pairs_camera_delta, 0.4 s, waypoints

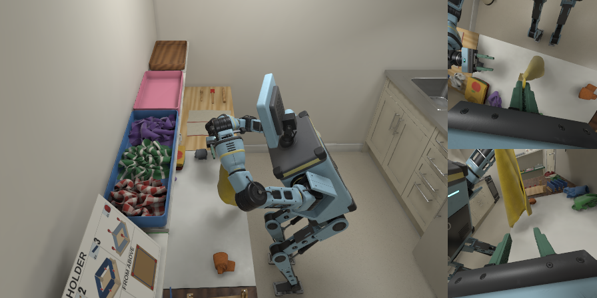R -26 39 1794, 18 84 -51, -98 12 -15, 46. L 13 21 1510, 8 55 83, 13 82 -56, 3. Base. Camera 1348, 2 -78 -62

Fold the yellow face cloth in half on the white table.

R: position x=+2 y=+11 z=+6 rotation rx=+0.1 ry=-1.9 rz=-1.4 | L: position x=+12 y=+10 z=+0 rotation rx=+1.1 ry=+9.1 rz=-2.0 grip=+1 | base forward=+0 left=-1 turn_left=+0.0
